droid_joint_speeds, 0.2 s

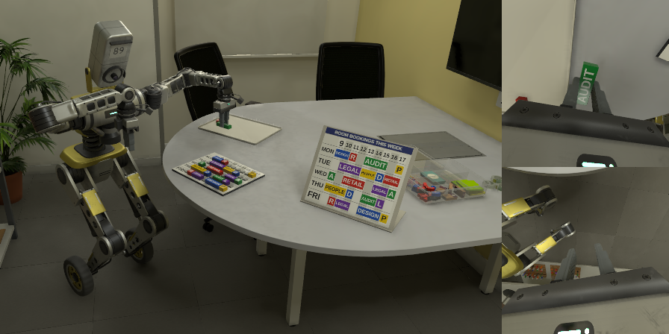R joints 115 36 -86 117 -63 97 8, 329 -98 172, 0 0 -100, 97 -25 0, 35. L joints 79 111 -69 116 -82 98 12, 250 495 87, -1 0 -100, 10 -99 0, 23. Torso joints 226. Base. Camera 1747 -1022 896, -59 68 -44, 74 67 4

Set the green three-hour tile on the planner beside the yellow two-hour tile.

[0.00, 0.00, 0.00, 0.00, 0.00, 0.00, 0.00, 0.68, -0.14, -0.91, 0.28, -0.15, -0.12, 0.17, 0.67, 1.00, 0.000, 0.000, 0.000, 0.00]
